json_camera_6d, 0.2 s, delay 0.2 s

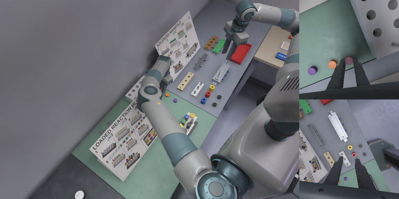R 417 -245 1059, 2 53 85, 32 80 -51, 36. L 83 -70 1308, 2 53 85, -63 -65 42, 24. Base. Camera 1095, -1 -53 -85
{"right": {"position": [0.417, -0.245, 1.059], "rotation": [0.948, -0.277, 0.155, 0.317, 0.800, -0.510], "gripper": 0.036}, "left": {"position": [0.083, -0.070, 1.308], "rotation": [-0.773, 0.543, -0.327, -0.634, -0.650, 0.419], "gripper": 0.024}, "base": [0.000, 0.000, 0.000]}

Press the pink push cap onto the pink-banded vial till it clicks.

{"right": {"position": [0.417, -0.245, 1.059], "rotation": [0.948, -0.276, 0.156, 0.317, 0.800, -0.509], "gripper": 0.036}, "left": {"position": [0.102, -0.078, 1.226], "rotation": [-0.826, 0.485, -0.288, -0.563, -0.695, 0.447], "gripper": 0.000}, "base": [0.000, 0.000, 0.000]}
